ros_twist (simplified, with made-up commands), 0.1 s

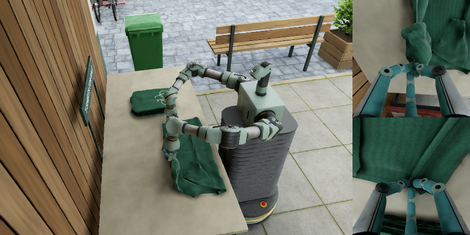R 548 -259 818, 3 0 -100, 98 -17 3, 10, tips 0 -14 146, 12 6 145, -11 6 146. L 618 216 990, 14 0 -99, -92 -38 -13, 1, tips 0 10 144, 5 -5 143, -5 -5 143. Base. Camera 700 1183 2117, -10 -75 -65, -99 17 -4

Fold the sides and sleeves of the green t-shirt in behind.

right_twist: {linear: {x: 0.000, y: 0.000, z: 0.000}, angular: {x: 0.00, y: 0.00, z: 0.00}}
right_gripper: {position: 0.000}
right_thumb: {thumb_x: 0.000, thumb_y: 0.054, thumb_z: -0.026}
right_index: {index_x: -0.061, index_y: -0.031, index_z: -0.046}
right_middle: {middle_x: 0.052, middle_y: -0.030, middle_z: -0.038}
left_twist: {linear: {x: 0.000, y: 0.000, z: 0.000}, angular: {x: 0.00, y: 0.00, z: 0.00}}
left_gripper: {position: 0.021}
left_thumb: {thumb_x: 0.000, thumb_y: 0.000, thumb_z: 0.000}
left_index: {index_x: 0.000, index_y: 0.000, index_z: 0.000}
left_middle: {middle_x: 0.000, middle_y: 0.000, middle_z: 0.000}
cmd_vel: {linear: {x: 0.000, y: 0.000}, angular: {z: 0.00}}
